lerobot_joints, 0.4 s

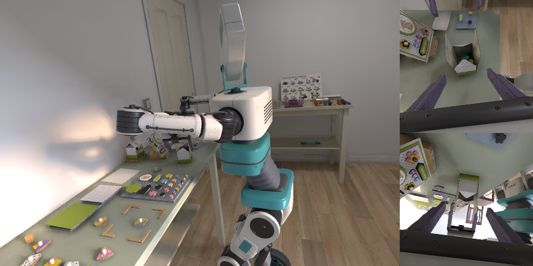R joints 87 49 -86 74 -37 89 -88, 468 -156 1003, -32 76 -57, -92 -39 0, 104. L joints 110 41 -109 127 -95 43 22, 398 7 952, 22 -53 -82, -92 -38 0, 106. Torso joints 331. Base. Camera -250 949 1377, 46 -84 -29, -89 -45 -12
{"right_j1.pos": 87.4, "right_j2.pos": 48.6, "right_j3.pos": -86.4, "right_j4.pos": 73.8, "right_j5.pos": -37.1, "right_j6.pos": 88.7, "right_j7.pos": -88.0, "right_grip.pos": 81, "left_j1.pos": 109.6, "left_j2.pos": 41.2, "left_j3.pos": -109.4, "left_j4.pos": 127.2, "left_j5.pos": -94.7, "left_j6.pos": 43.0, "left_j7.pos": 21.9, "left_grip.pos": 83, "t1.pos": 330.9, "forward.pos": 0.0, "left.pos": 0.0, "turn_left.pos": 0.0}

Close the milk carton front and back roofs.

{"right_j1.pos": 86.5, "right_j2.pos": 48.6, "right_j3.pos": -86.4, "right_j4.pos": 76.9, "right_j5.pos": -37.6, "right_j6.pos": 85.6, "right_j7.pos": -86.7, "right_grip.pos": 81, "left_j1.pos": 106.8, "left_j2.pos": 38.1, "left_j3.pos": -110.1, "left_j4.pos": 125.2, "left_j5.pos": -99.0, "left_j6.pos": 41.7, "left_j7.pos": 24.7, "left_grip.pos": 83, "t1.pos": 330.8, "forward.pos": 0.0, "left.pos": 0.0, "turn_left.pos": 0.0}
